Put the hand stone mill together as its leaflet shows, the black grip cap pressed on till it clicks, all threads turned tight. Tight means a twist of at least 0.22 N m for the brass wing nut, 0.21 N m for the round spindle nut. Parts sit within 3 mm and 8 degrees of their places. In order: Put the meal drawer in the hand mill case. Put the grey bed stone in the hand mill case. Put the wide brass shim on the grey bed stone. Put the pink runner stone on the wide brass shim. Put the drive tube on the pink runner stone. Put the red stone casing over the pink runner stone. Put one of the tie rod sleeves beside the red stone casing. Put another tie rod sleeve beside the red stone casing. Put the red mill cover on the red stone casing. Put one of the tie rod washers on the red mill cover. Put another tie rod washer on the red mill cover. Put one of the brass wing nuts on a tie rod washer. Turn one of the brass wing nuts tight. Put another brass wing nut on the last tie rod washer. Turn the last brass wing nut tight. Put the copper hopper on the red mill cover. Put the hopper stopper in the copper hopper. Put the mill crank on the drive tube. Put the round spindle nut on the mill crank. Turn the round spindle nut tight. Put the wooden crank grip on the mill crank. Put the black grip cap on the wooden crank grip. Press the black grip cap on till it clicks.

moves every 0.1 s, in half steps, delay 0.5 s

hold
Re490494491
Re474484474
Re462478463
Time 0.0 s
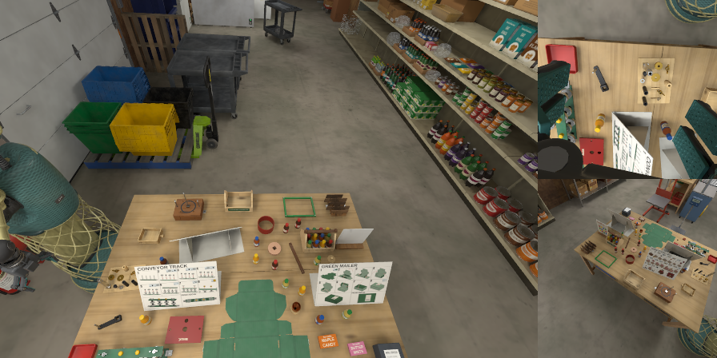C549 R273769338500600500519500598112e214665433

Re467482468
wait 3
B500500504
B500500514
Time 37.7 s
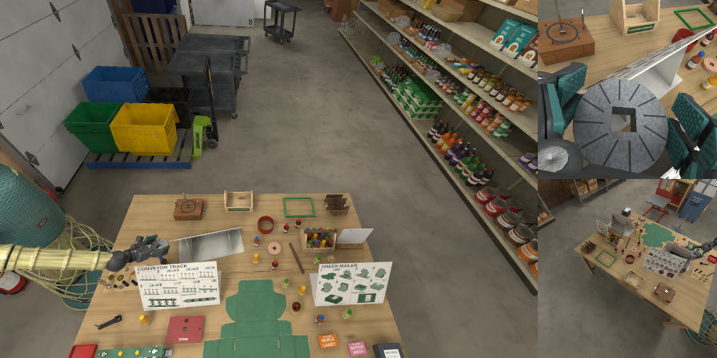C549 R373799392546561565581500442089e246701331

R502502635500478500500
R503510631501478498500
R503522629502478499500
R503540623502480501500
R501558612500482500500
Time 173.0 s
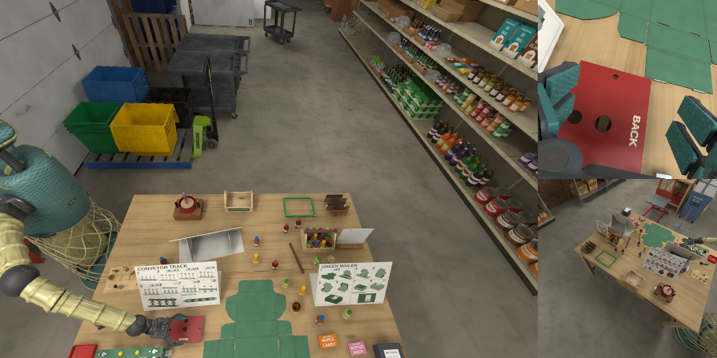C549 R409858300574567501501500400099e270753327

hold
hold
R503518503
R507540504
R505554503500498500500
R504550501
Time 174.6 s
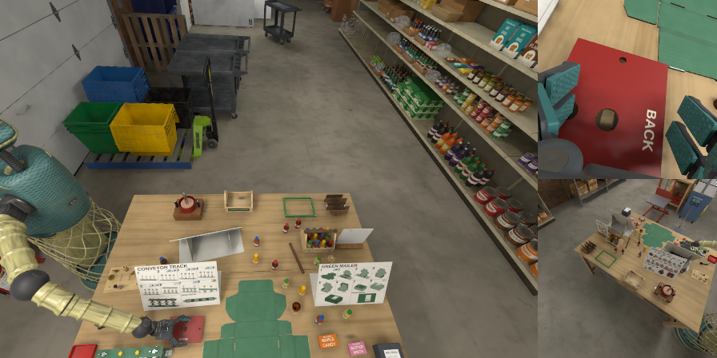C549 R411872301574567501502500400099e272766326

hold
R499476502e495484497
R498452501
R498416501500498500500
R494388507500496500500
R493368513500492500500
R489364520499484502500
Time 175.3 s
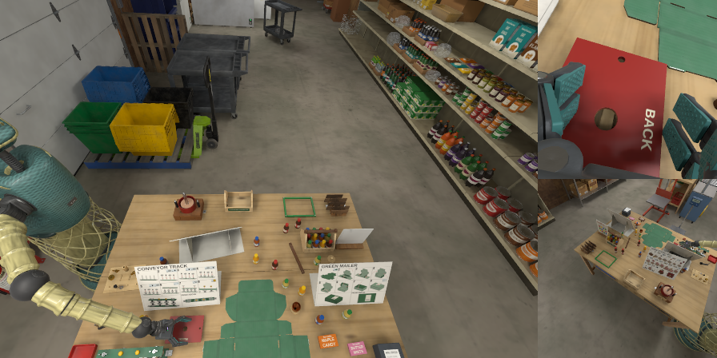C549 R411872301574567502502500400092e272765326

R483366525499476502500
R477372531502470501500e454430488
R470380542502460501500
R464390549502454501500
R462404558502448501500
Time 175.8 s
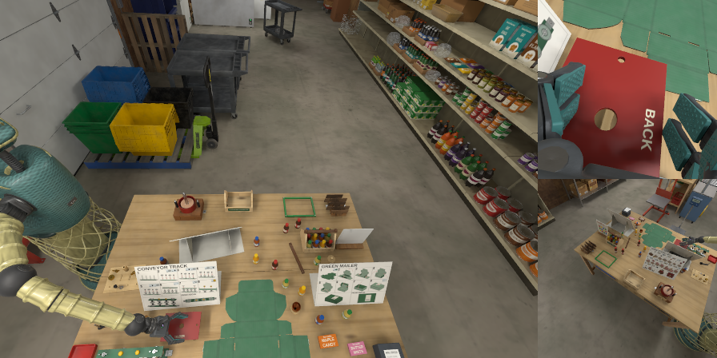C549 R409846302575566505507500400092e266743327

R456418565500442500500
R451432570500436500500
R446440571502434501500
R444452572502434501500
R443462576502432501500
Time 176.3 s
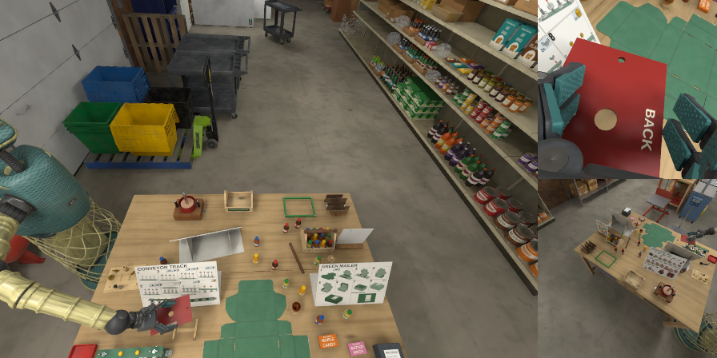C549 R403817311570567526535500406092e257729324

R440472577502430501500e519516507
R438478579502428501500e526516513
R436482578501428502500e530512520
R434488576501430502500
R433494575501430502500
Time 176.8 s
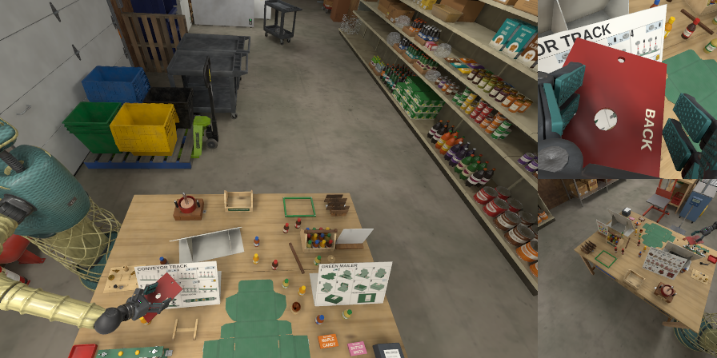C549 R389800329545567559580499440092e252726322

R433496575502428501500
R432496577500426500500
R434496576499428502500
R437494574499428502500
R441496575499426502500e533488546
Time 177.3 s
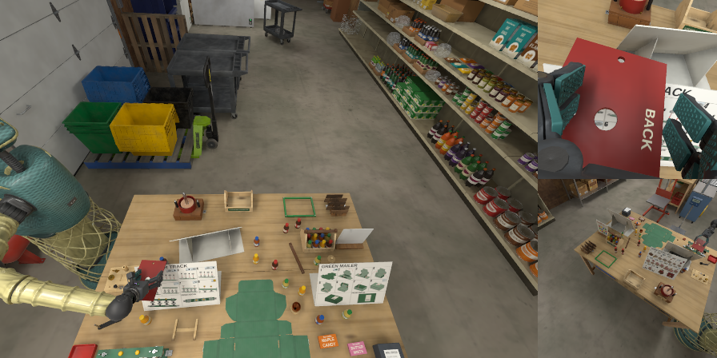C549 R371795351496567574600500506092e258728327

R447496575499426502500
R452498572501426502500
R456496573501426502500
R462496575499426502500e529480563
R468496574500426500500e527468578
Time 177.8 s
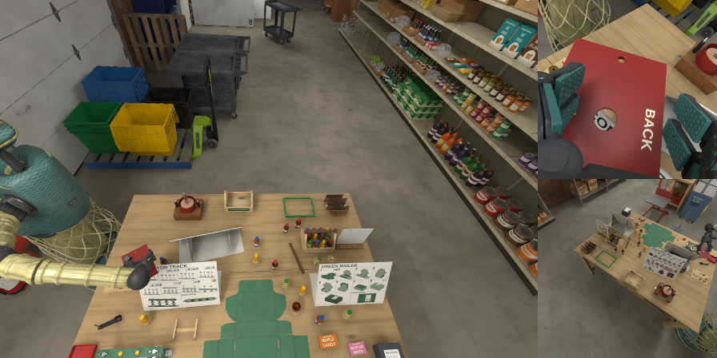C549 R353795370451568555574500567092e266725338

R472496573500424500500e525442610
R480496575500426500500e518424637
R486496575498426499500e510422651
R493496573498424499500e499426659
R500496570498426499500e492440641
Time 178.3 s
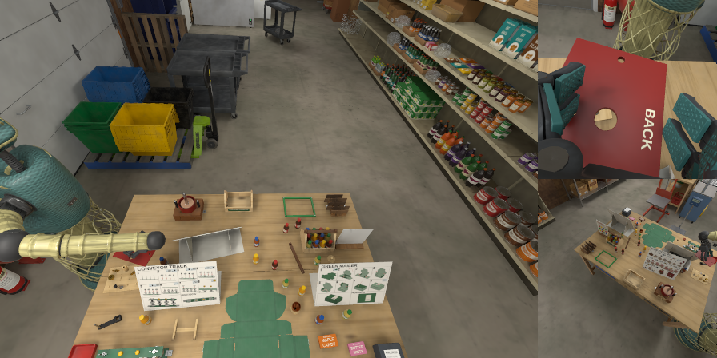C549 R342795387428567516522500598092e272720350

R506496570500428500500e491460603
R513498570500426500500e491472574
R521498570501428498500e490480560
R527498571501430498500e489482551
R531498572500430500500e490484547
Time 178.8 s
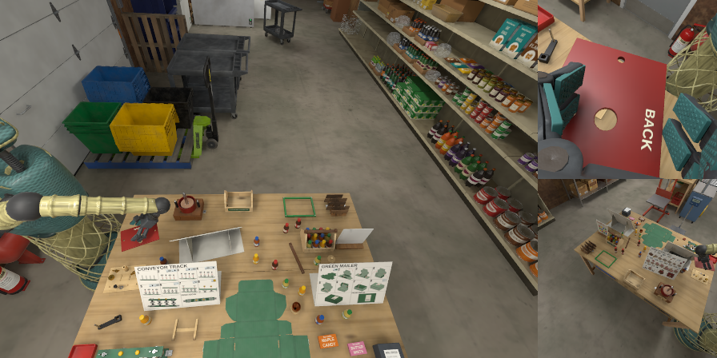C549 R337795408436567462448500586092e275700392

R535498571500430500500e489484541
R539498572502430501500e487486532
R541498573502430501500e488486524
R543498573502430499500e487486517
R542498575502430499500e487486509
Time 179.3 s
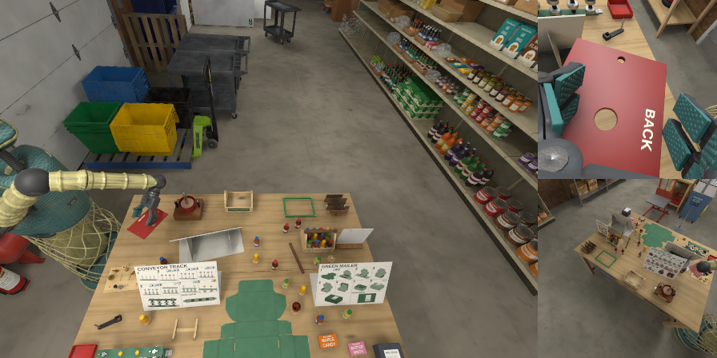C549 R341795425470567432409500541092e274695406

R542498575501430498500e489490501
R544498576501430498500e494494492
R545500578502430501500e498496485
R545500578502430501500e500500477
R545500580502430499500e504504470
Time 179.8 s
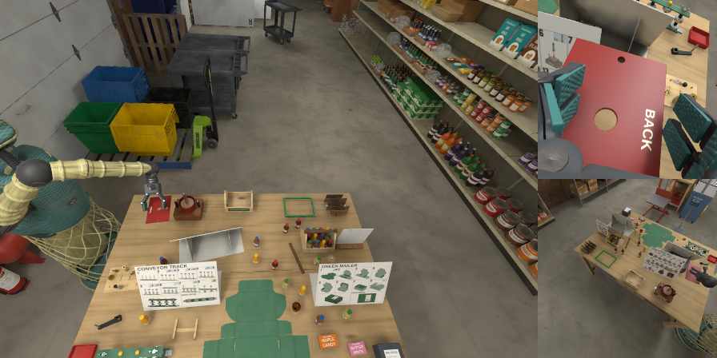C549 R352795444517567427403500477092e271692414

R544500582504430499500e509512465
R543510582502430501500e517520465
R541524579502432501500e528532466
R535544565502446501500e534542474
R525560548502460499500e537546485
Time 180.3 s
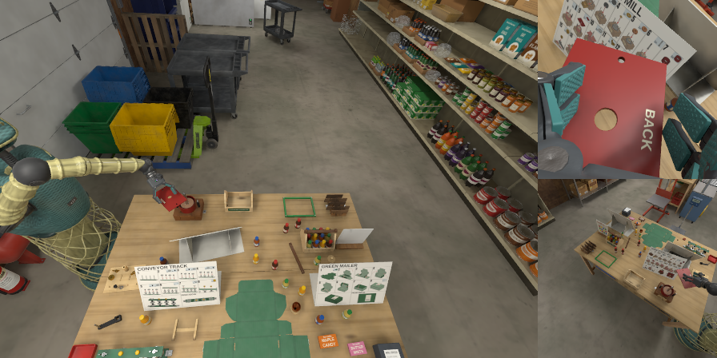C549 R364795465557566452437499423092e270691413

R513562528502476499500e531540494
R503550511502490501500e523530498
R499526502e513518499
R498506499502500501500e504506499
hold
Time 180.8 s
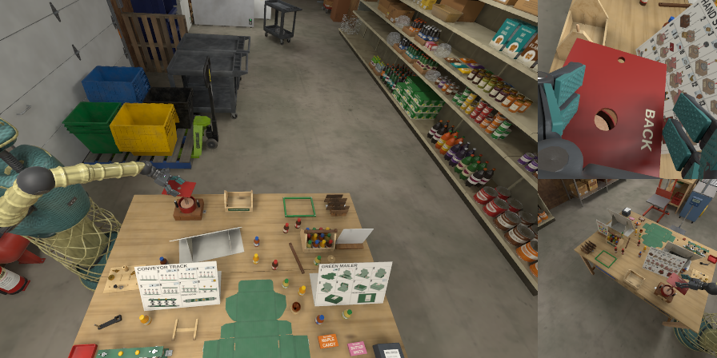C549 R376802487574567496495499400092e277700406

hold
hold
R500498500
hold
R499498498
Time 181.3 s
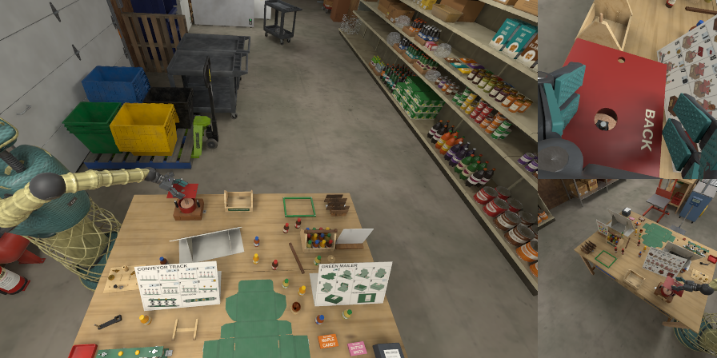C549 R377811490574567502503500400092e280704406

hold
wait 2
R497512503
R497524505499500502500
R497530503
R498526501
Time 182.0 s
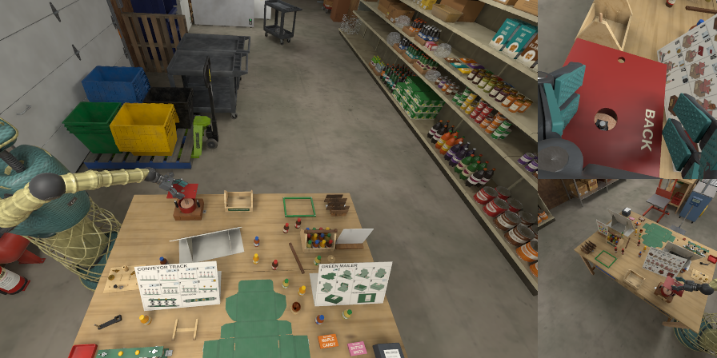C549 R377811489574567502502500400092e281704406

R498522499
R498520499e510516501
R498524499e513518499
R498526499e512518501
R498518499e510514503
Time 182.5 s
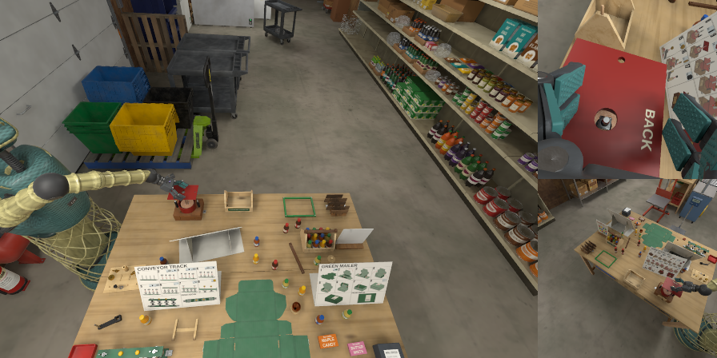C549 R377818490574567502502500400092e282707408

R498510501500500500500
R498506501
R498506501
R500502500
hold
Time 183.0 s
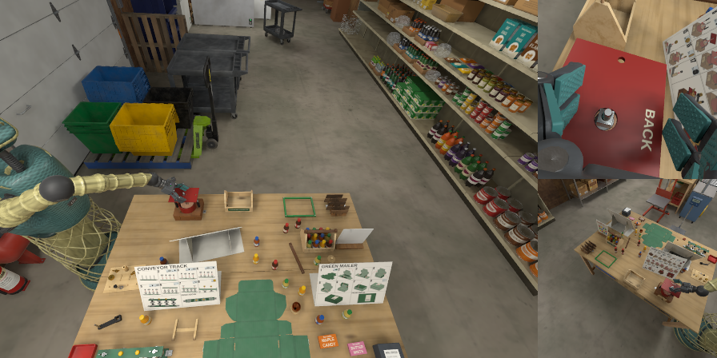C549 R377824490574567502502500400092e285711408

hold
hold
hold
R498518499
R498536499
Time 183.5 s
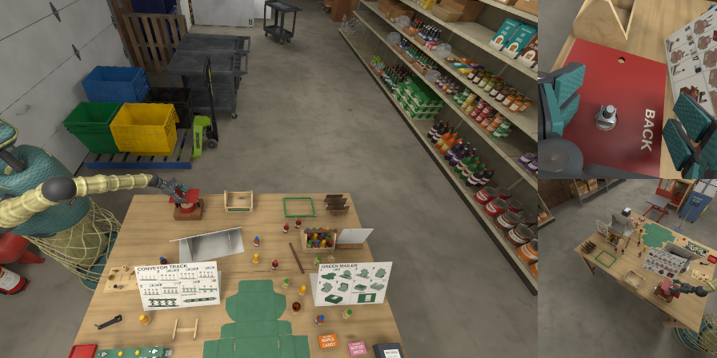C549 R377825490574567501502500400092e286712409

R499544502e517532505
R499536502e516530500
R498520499
hold
hold
hold
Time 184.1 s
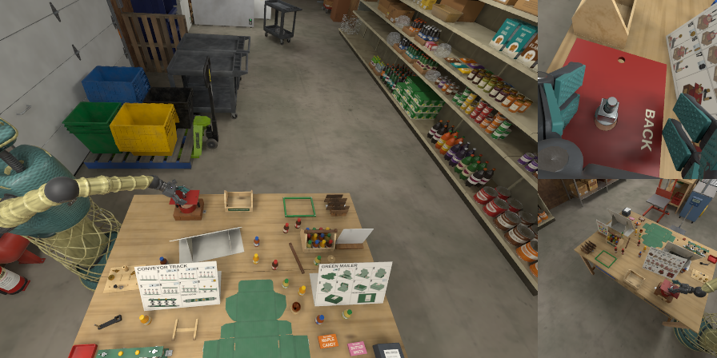C549 R377832490574567501502499400092e288716410

hold
R498500499499502502500
R498500499
R500500500
R500502500
R498504499
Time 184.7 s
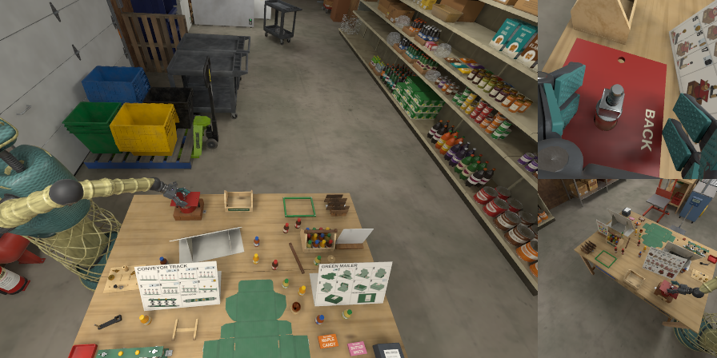C549 R377835490574567501502500400092e289718409

R498506501
R498506501
R498506499
R498504499
R498502499
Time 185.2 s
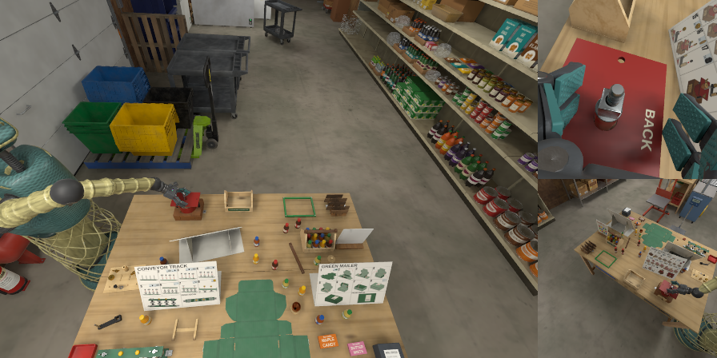C549 R377836490573568501501499400092e290718410

hold
R500500500
hold
R500500500
R498512499
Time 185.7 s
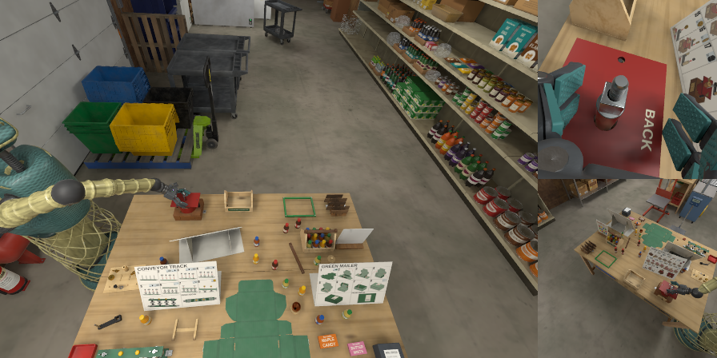C549 R377838490573568501502499400092e290719410

R498524499498500499500
R500524500
R500516500500502500510
R498506499500502500507
Re503506497
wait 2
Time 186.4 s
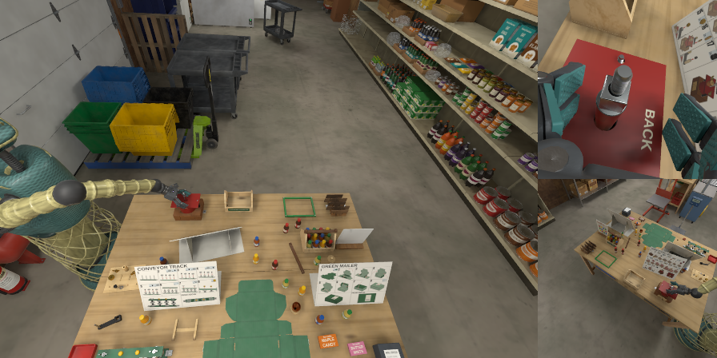C549 R377841490573568501502499400092e291721411

hold
hold
hold
R500478500
R500450500
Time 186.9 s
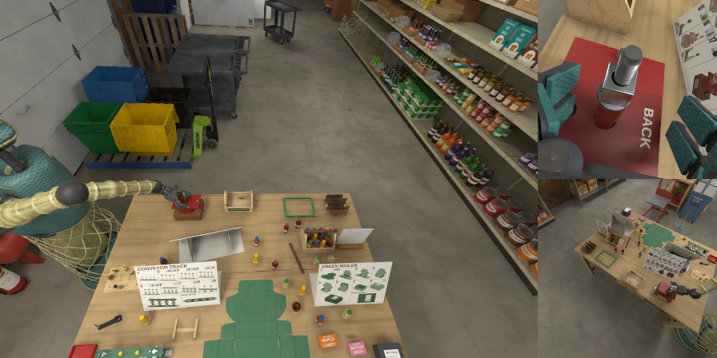C549 R377843490573568500501499400099e292723411

R497418495504502501500e471448478
R492402490509506504500e465442460
R486404474522514510500e464446434
R478416457533524515500e466458410
R469438444544532520500e469478390
R465458435550538523460e470496378
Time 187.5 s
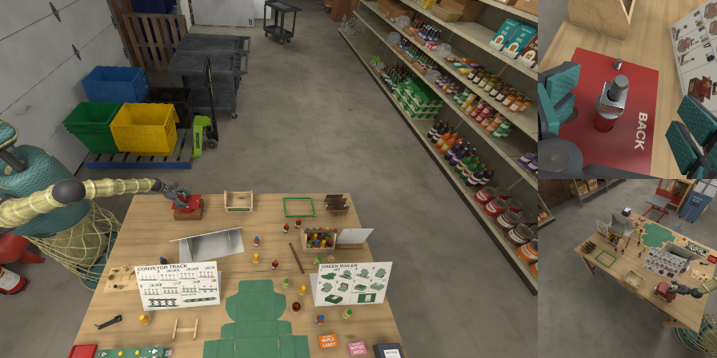C549 R377836490573568500501499400099e290719411

R463478430551542528460e475512377
R461490430551546532460e475522377
R461498430550546532460e474528386
R459502427547548533465e470532388
R459500427544550537500e468536394
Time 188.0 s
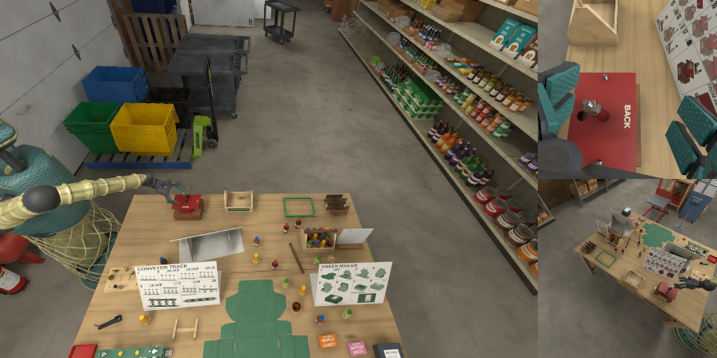C549 R371814480565575507480525405099e281707392

R459502429542550538500e466538402
R461502430539550539500e463538405
R459502429537552541500e460540411
R459502429534552542500e458538416
R459502429532552544500e458540423
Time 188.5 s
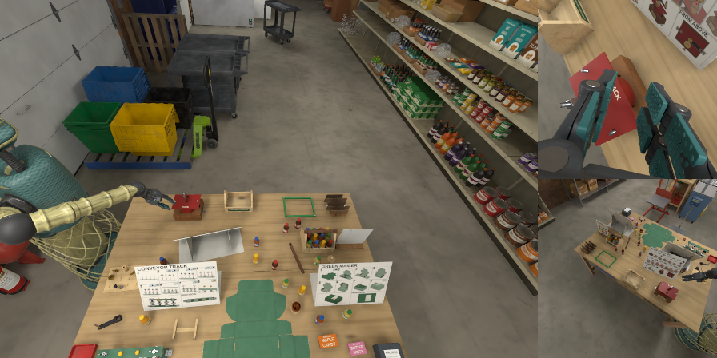C549 R359812459546587521431549447027e272714355

R459500429529552547500e457536429
R459502429527552548500e455532436
R461502430523554547500e455528443
R459502429520554551500e455528445
R459500427519552553500
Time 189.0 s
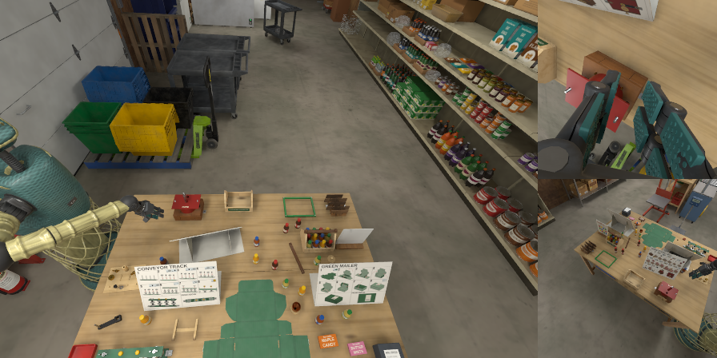C549 R348812439526591534404527502027e261724332

R459500427517550554500
R459500429514550555500
R459500429510550556500
R461500430507548558500e463514469
R459500429507546560500e464514472
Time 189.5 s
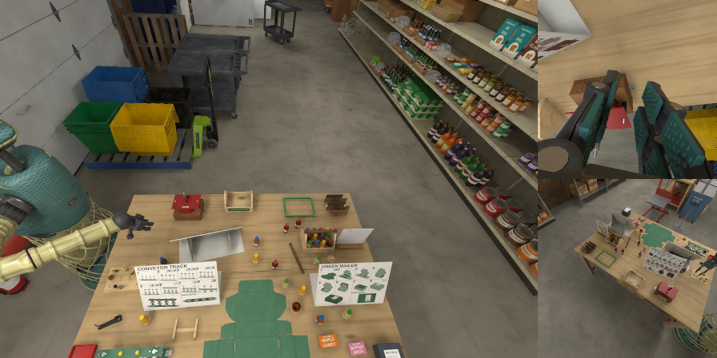C549 R339812422507589544412484545027e251730319

R459502429503546561500e467510477
R461500430500544562500
R461502430498542562500
R461506430496540563500
R459514429493538564500
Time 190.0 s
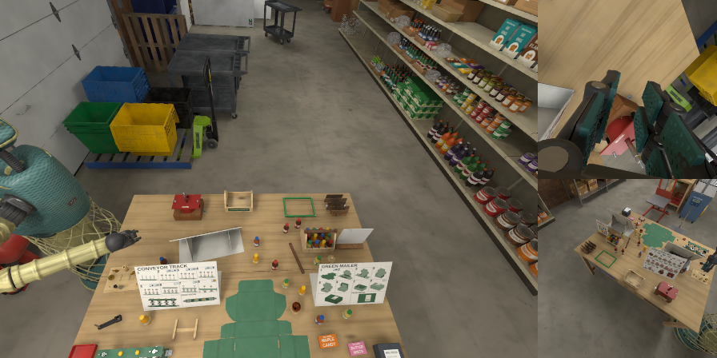C549 R327812401485581557466441573027e237734307

R461522430493536564500e487512488
R462534432491534564500e494516490
R462546432489530563500e503516495
R465560437489526559500e513518499
R467576444488522555500e522526502
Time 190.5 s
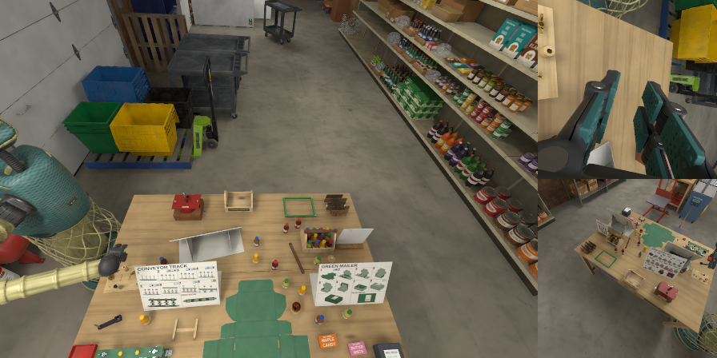C549 R316813382466567566531442575027e230735303

R471594453487518548500e534536505
R477608461490514539500e542544507
R484616473493508527500e545552508
R490612485495504517500e545554510
R493588494496502507500e533546507
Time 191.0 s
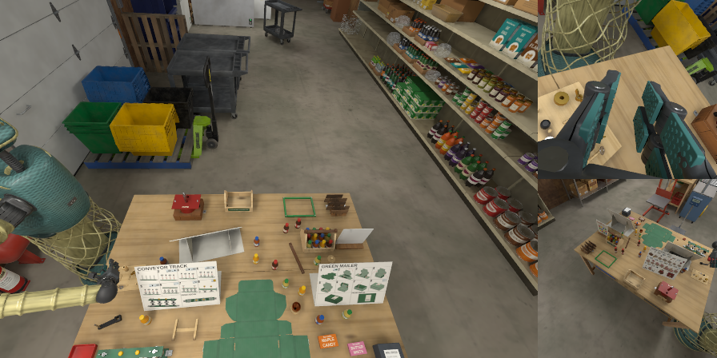C549 R307825366454552572571474565027e229738301

R496558499498502501500e519526505
R498526499e510512503
R498508501498500499500e502504501
hold
hold
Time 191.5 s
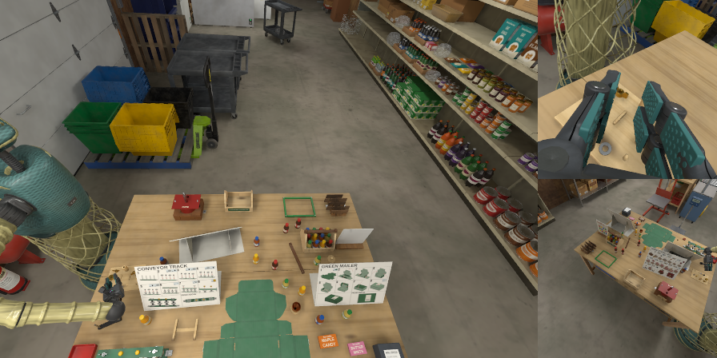C549 R303855358447543573581500559027e241753304

hold
hold
R499498502
R499498504
hold
